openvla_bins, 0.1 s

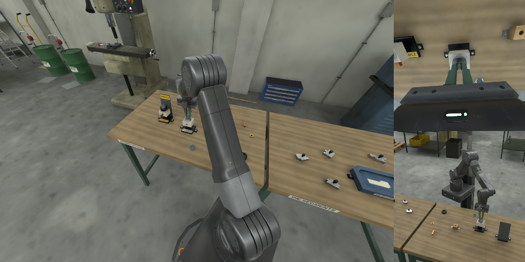R -56 -103 891, 0 71 70, 94 24 -24, 12. Base. Camera 1531, 0 -71 -70

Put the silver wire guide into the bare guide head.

128 129 129 128 128 128 0 128 128 128
